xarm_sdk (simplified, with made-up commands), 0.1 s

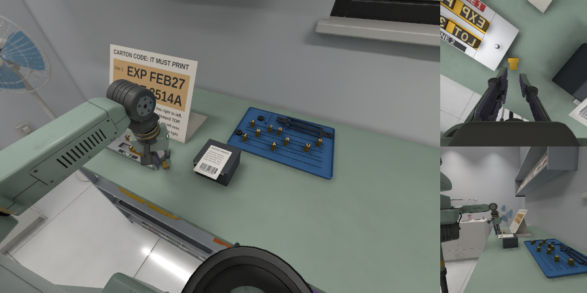R 494 325 880, 13 7 -99, 46 -89 0, 24. Base. Head 21 46. Camera 231 28 1319, 64 24 -73, 35 -94 0
arm.set_servo_cartesian([494.5, 324.8, 880.2, -179.8, -8.2, 27.6])
arm.set_gripper_position(167)
base.move(0.0, 0.0, 0.0)
head.move(20.6, 46.5)

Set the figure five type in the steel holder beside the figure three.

arm.set_servo_cartesian([494.9, 325.0, 877.2, -179.8, -8.2, 27.6])
base.move(0.0, 0.1, 0.0)
